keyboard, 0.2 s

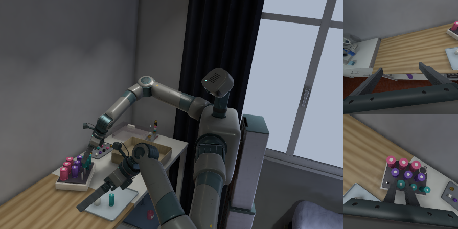R -396 909 1514, -42 91 -2, -7 -1 100, 24. L -210 689 891, -68 73 -1, 21 22 95, 128. Base. Camera 1059, 4 36 93, 99 -10 0

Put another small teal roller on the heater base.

R> f25 x24
